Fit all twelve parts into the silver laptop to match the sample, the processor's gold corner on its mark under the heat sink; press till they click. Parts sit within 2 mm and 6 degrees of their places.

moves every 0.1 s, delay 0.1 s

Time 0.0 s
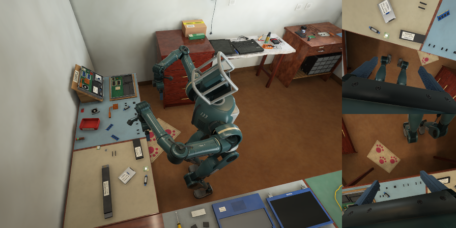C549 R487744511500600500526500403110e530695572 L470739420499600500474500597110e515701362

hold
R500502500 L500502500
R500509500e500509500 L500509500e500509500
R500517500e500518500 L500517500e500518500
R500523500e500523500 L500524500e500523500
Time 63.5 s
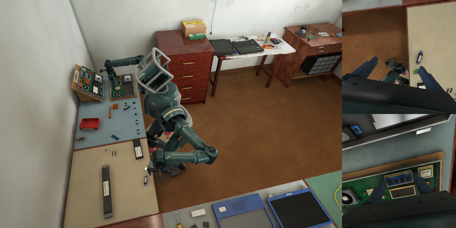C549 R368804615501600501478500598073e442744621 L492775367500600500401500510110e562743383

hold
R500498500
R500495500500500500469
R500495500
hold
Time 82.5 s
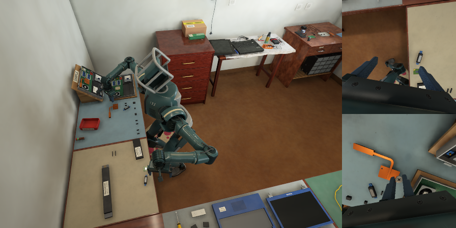C549 R380796552500600500425500567019e426742615 L492775367500600501401500510110e561743383

R494500565501490500500e542506515
R495500564500490500500e538506512
R495500564500490500500e533503509
R495501564501490500500e526501506
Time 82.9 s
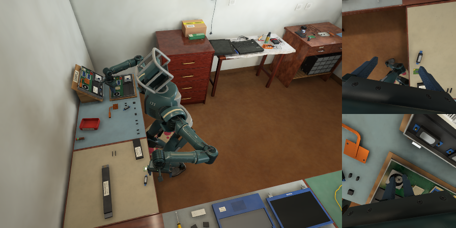C549 R377796580500600499417501555019e442744621 L492775367500600500401500510110e562743383

R495500564501490500500e518501503
R495500564501490500500e514502502 Le499503499
R495501564501490500500e507501501
R495502565501491500500e501501500
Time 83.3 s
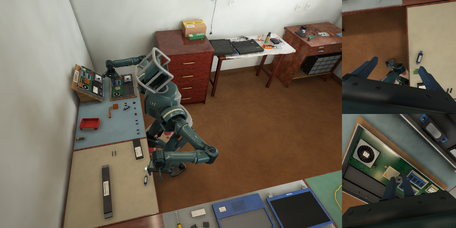C549 R375796608501600500410501543019e449745622 L492775367500600500401500510110e562743383

R495505562500491500500
R496511548500492500500
R496515533501494501500
R497510517
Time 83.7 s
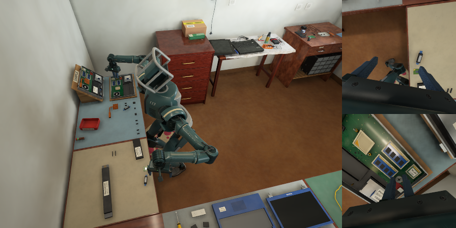C549 R373799632501600499405501532019e447744622 L492775367500600500401500510110e562743383

hold
hold
R499500499
hold
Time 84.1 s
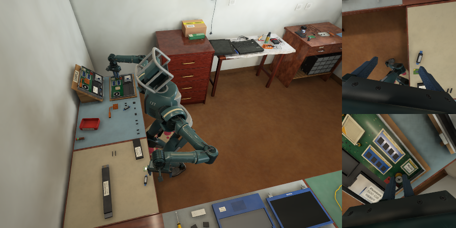C549 R373801635500600500405500530019e447744622 L492775367500600500401500510110e562743383

R499503499
R499506499
R500508499
R500509499500500500506
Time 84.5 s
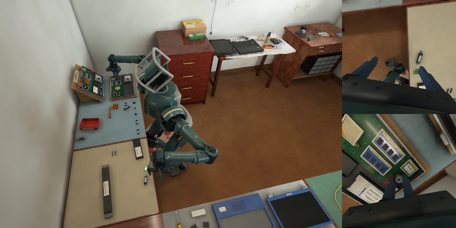C549 R372803634500600500405500530019e446744622 L492775367500600500401500510110e562743383

R500506500
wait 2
R500502500
R500499500
R500496500
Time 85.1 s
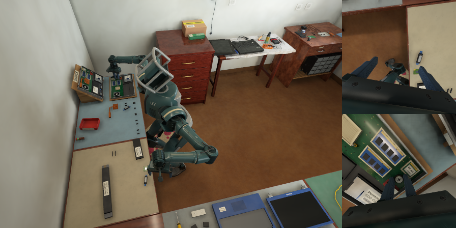C549 R373804634500600500405500530025e447744622 L492775367500600500401500510110e562743383

R500496500
hold
hold
R500500500500500500483
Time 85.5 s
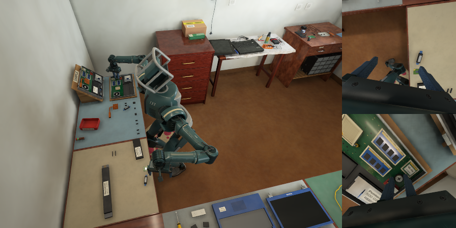C549 R373803634500600500405500530025e446744622 L492775367500600500401500510110e562743383

hold
hold
hold
hold
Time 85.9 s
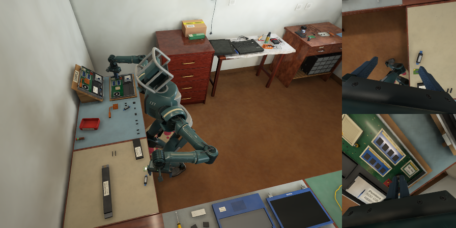C549 R373803634500600500405500530006e447744622 L492775367500600500401500510110e562743383

hold
R500502500
R500505500
R499507500
R499508500
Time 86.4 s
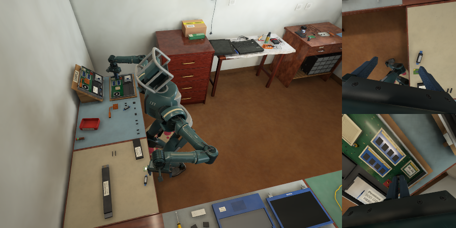C549 R373804634500600500405500530006e446744622 L492775367500600501401500510110e562743383

R500509500
hold
hold
R500497501e500504500
R500487498500499499540
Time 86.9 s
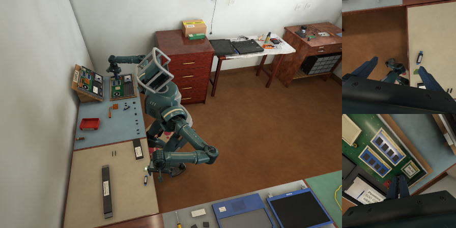C549 R373804634500600501405500530006e446745621 L492775367500600501401500510110e562743383

R499480484500499500540
R499480468500498501540
R500487453500497501540
R501494442500496500540e500501500
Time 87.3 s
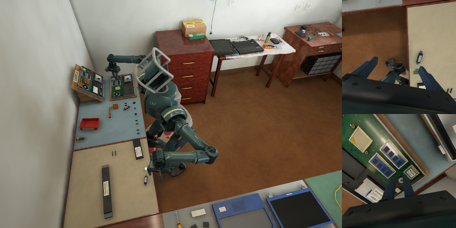C549 R372797625500600501404499528029e448744622 L492775367500600500401500510110e562743383

R503498436500495500533e495503499
R504499436499495500500e492500499
R506500437499495500500e486499497
R507501436499495499500e483498497
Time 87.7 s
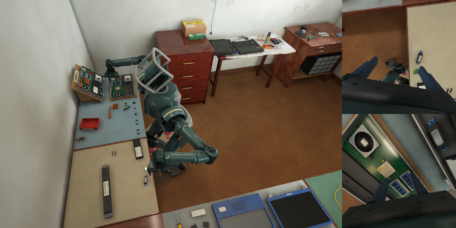C549 R374796598499600501402499521064e445744621 L492775367500600500401500510110e561743383

R508500436499495500500e479499495
R509500437500495500500
R511500438500495500500
R513500438499495499500
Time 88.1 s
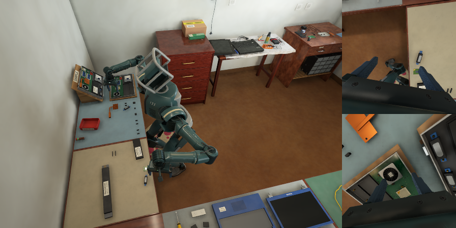C549 R378796571499600501401499514067e434743618 L492775367500600500401500510110e562743383

R515500438499495499500
R516500439499495500500
R517500439500495500500
R518501440500495500500
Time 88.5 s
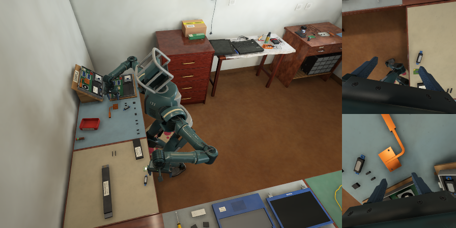C549 R385796544499600501400499506067e416742609 L492775367500600500401500510110e561743383

R520501440499495500500e454494462 Le500500499
R521500441499495500500
R523499442499495500500
R524500442500496499500
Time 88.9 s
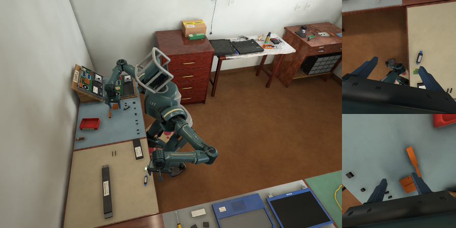C549 R394796518499600501400499498067e396740590 L492775367500600500401500510110e561743383

R526500442500496499500e465496438
R527500442499495500500e472495435
R529500443499495500500e479495432
R530500444499495500500
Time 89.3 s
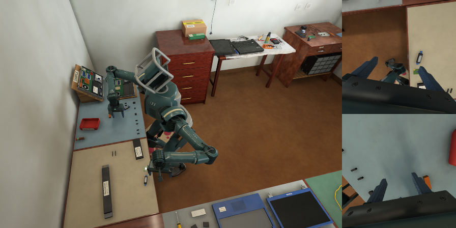C549 R406796493500600501400500492067e384738561 L492775367500600500401500510110e561744383

R531500445500495500500
R532500445500495500500
R534500447499495500500
R535500447499495500500
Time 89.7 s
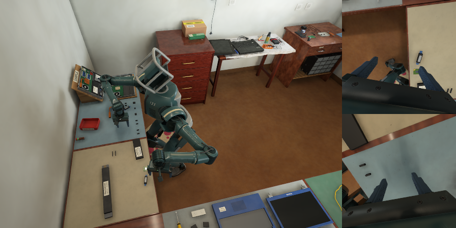C549 R419796470499600501401500484067e383738531 L492775367500600500401500510110e561744383

R536500447499494499500
R537501448499494499500
R538502449499495500500
R537505452499496500500
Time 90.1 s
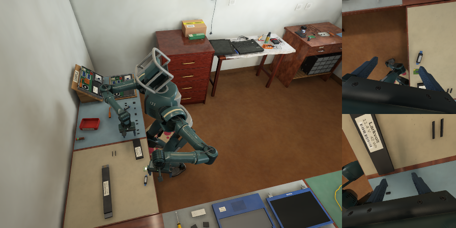C549 R435796447500600501403500477067e393739505 L492775367500600500401500510110e561744383

R530511462499496500500
R520515475499497500500
R510511487
hold
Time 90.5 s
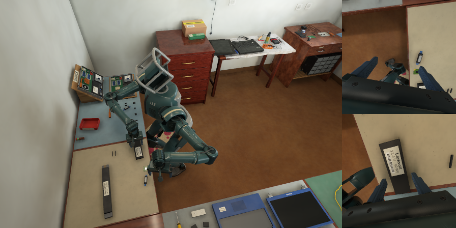C549 R447801433500600501404500472067e402742492 L492775367500600500401500510110e561744383

hold
hold
R499507500
R499514500
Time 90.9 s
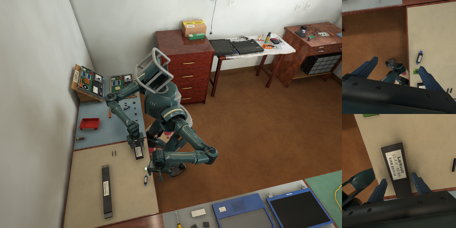C549 R447802433500600500404500472067e402742493 L492775367500600500401500510110e561744383

R499514500
R499509500
R500504500
hold
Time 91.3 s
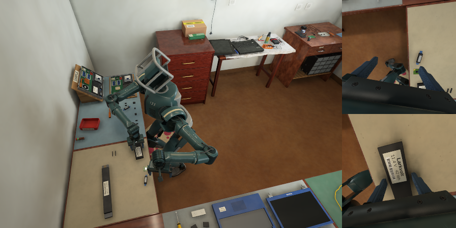C549 R447807433500600500404500472067e402744493 L492775367500600500401500510110e561744383

hold
R500500500500500500477
hold
hold
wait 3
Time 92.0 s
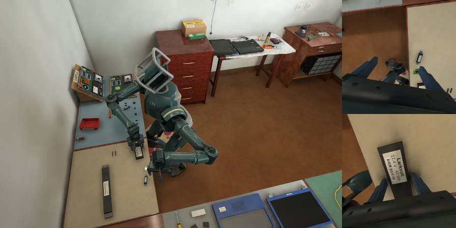C549 R447807433500600500404500472056e402744493 L492775367500600500401500510110e561744383

hold
hold
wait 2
R494483504
R485467510
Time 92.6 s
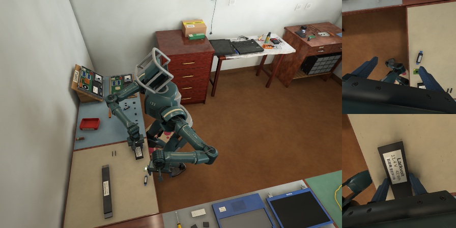C549 R447806433500600500404500472054e401743493 L492775367500600500401500510110e561744383

R470468522
R457479534500501500500
R452489542
R453495546
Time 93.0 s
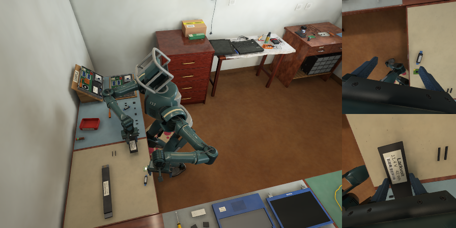C549 R432795444500600499404500473054e390738511 L492775367500600501401500510110e561744383

R456499549
R458500552
R461500554501501500500e489497566
R464500556
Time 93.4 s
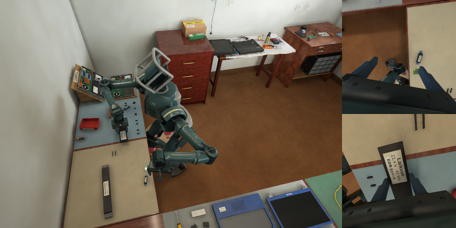C549 R413794465500600499404500473054e382738538 L492775367500600501401500510110e561744383

R468500558
R471500559500501500500
R475500560
R478500562
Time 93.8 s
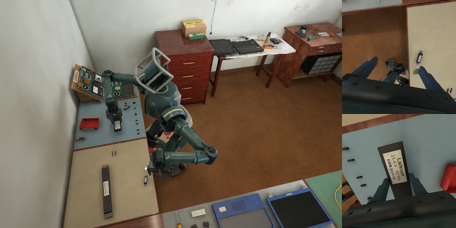C549 R400794490500600499403500475054e385739568 L492775367500600501401500510110e561744383

R481500564
R484500564501501500500
R488500566
R491500566
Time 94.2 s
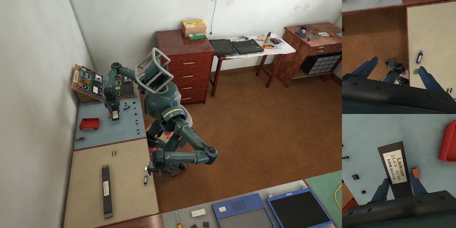C549 R392794518500600499403500476054e401741596 L492775367500600501401500510110e561744383

R495499566
R499499566501501500500
R503500566
R506500565e566507528 Le500500501
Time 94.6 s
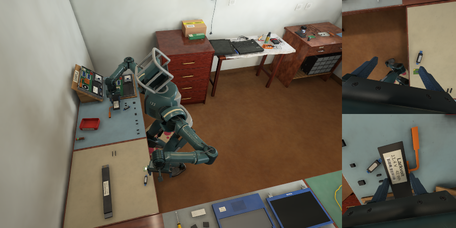C549 R390794546500600500403500476054e427742616 L492775367500600501401500510110e561744383

R510500566500501500500e567509520
R514500565e568508514
R518502564e566505507
R520505560501501500500e559503501
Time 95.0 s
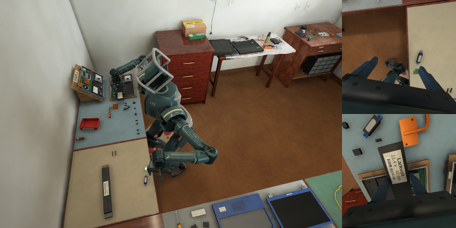C549 R395794575500600499403500477054e457746623 L492775367500600500401500510110e562743383

R518510547e547503498
R514514532e530502496
R507510516
R502504505
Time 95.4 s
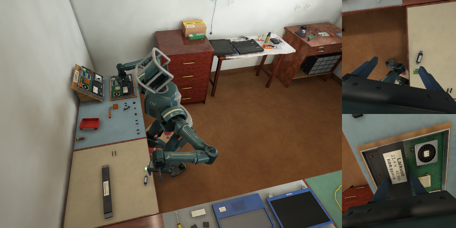C549 R402799593500600500402500478054e472746622 L492775367500600500401500510110e562743383

hold
hold
R500501500
R501503500
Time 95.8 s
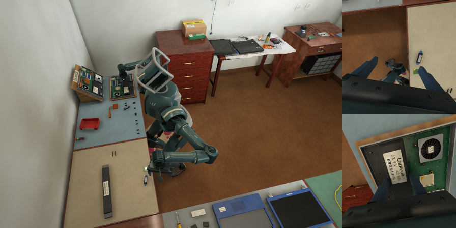C549 R402799593500600500403500478054e472746622 L492775367500600500401500510110e562743383

R501506500
R500508500
R500508499
R500508499
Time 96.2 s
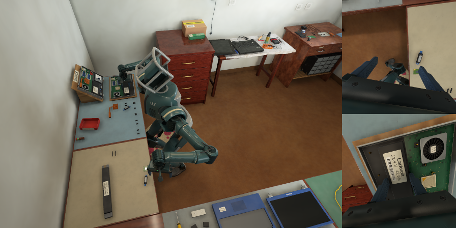C549 R402802593500600500402500478054e472746622 L492775367500600500401500510110e562743383

R500507500
R500508500
hold
R500508500
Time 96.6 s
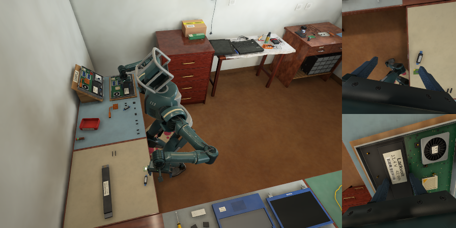C549 R402803593500600500402500478054e472746622 L492775367500600501401500510110e562743383

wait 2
R500504500
R500500500500500500510
R500500500500500500506
hold
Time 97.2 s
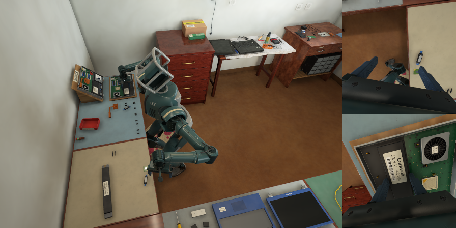C549 R402803593500600500402500478060e472746622 L492775367500600500401500510110e562743383

hold
R500498500
R500493500e500503500
R500488500500499500500e500503500
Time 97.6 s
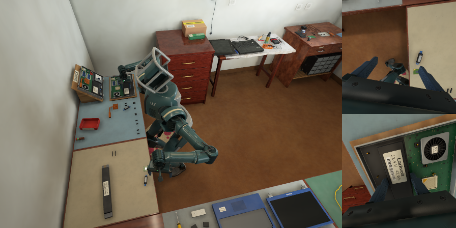C549 R402802593500600500402500478060e472746622 L492775367500600500401500510110e562743383

R498485500500493500500e497502500
R495484500500486500500
R492487500500478500500
R489491499500472500500
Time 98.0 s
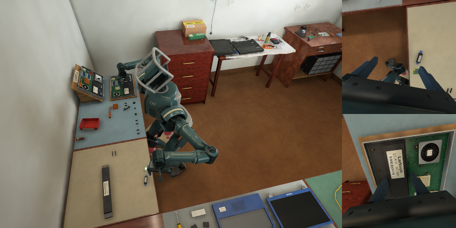C549 R400796593500600500409500459060e470746622 L492775367500600500401500510110e562742383

R489495499500473500500e485499501
R491497500500479500500e490501501
R495499500500489500500e493502500
Re498501500
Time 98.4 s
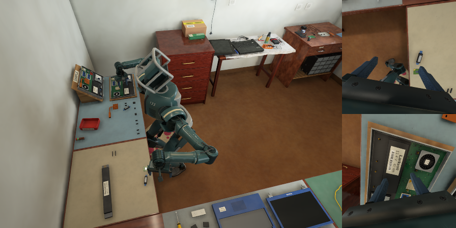C549 R397794593500600500425500433060e465746622 L492775367500600500401500510110e562743383

hold
R500500500500500500500
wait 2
B501502500
B502507500
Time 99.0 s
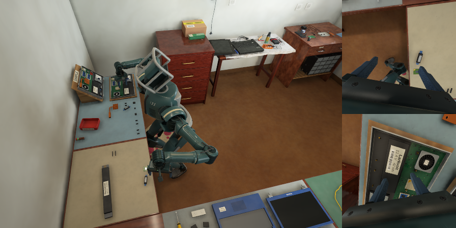C549 R396794593500600500426500433060e465746622 L492775367500600500401500510110e562743383

B503512500
B504517500
B505521500
B506526499
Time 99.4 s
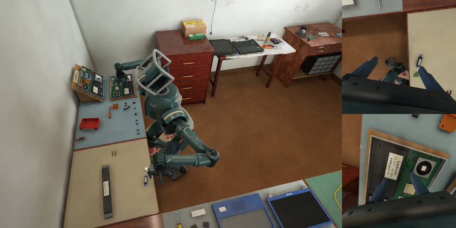C549 R398794586500600500426500433060e467746615 L493775360500600500401500510110e563743376

B507529499
B508532499
B509534500
B509536500
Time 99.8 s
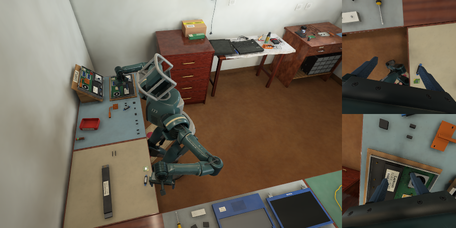C549 R402794572500600500425500433060e470746602 L496775346500600500401500511110e566743362

B509537500
B509537499
B509537499
B509536499
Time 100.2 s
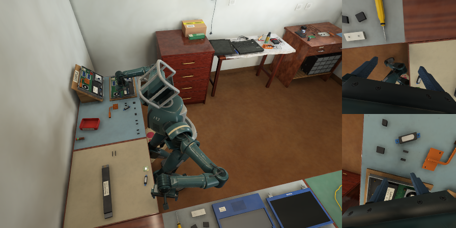C549 R406794556500600500425500434060e475746586 L500775330500600500401500511110e570743346

B509534500
B508531500
B507529500
B506525499
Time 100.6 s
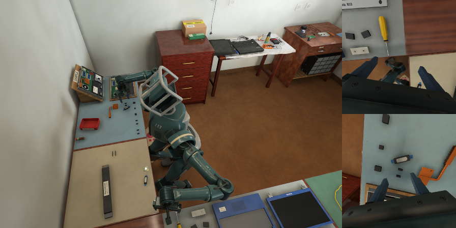C549 R409794542500600500425500434060e478746572 L503775316500600501401500511110e573743332

B506521499
B505517500
B503513500
B501508500
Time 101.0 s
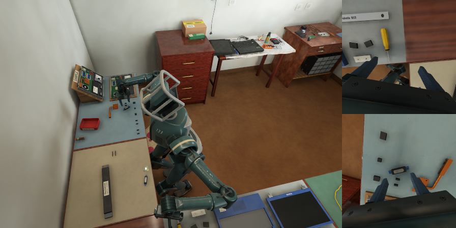C549 R411794534500600500425500434060e480746564 L505775308500600501401500511110e575743324

hold
hold
hold
hold
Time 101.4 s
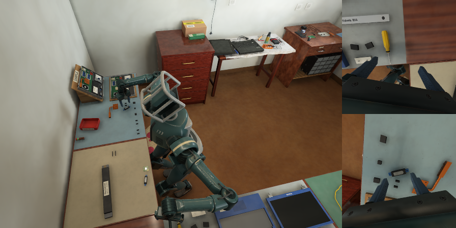C549 R411794534500600500425500434060e480746563 L505775308500600500401500511110e575743324

R500501500
R500510501
R500519502
R499522502500499500500
R499521501
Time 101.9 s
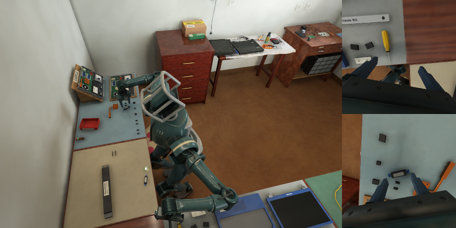C549 R411800534501600500425500434060e481745563 L505775308500600500401500511110e575743324

R500517500
R500511500e501504500
hold
hold
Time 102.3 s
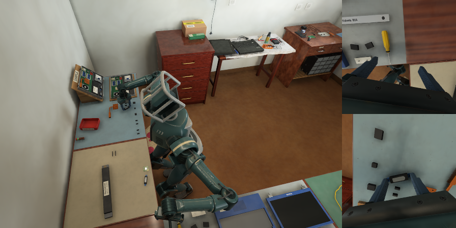C549 R411806535501600500426500433060e481746563 L505775308500600500401500511110e575743324

hold
R500500500500500500486
hold
hold
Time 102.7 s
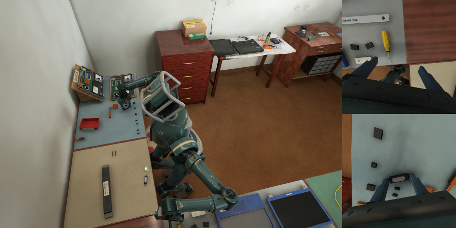C549 R411806535500600500426500433050e481746563 L505775308500600500401500511110e575743324

hold
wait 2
R500484505500504500500
R500470512500511500500
R501471527500523500500e510500499
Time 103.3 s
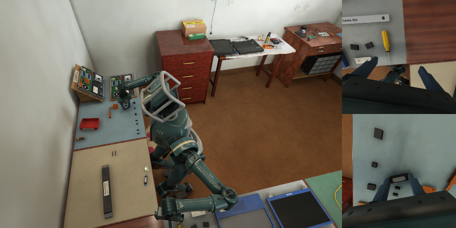C549 R411801536500600500423500436049e482746563 L505775308500600500401500511110e575743324

R501480541500535500500e511503498
R502489548500541500500e511501498 Le500501499
R502495550500542500500e509498499
R502498550500541500500e506501499
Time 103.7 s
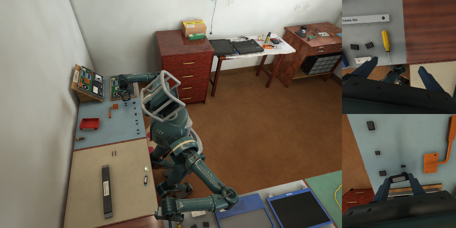C549 R412794554500600500401500483049e486746562 L505775308500600500401500511110e575743323

R501499551500541500500e501499500
R501501551501541500500e496497501
R501500551501541500500e494500501
R501500550501540500500e491500501
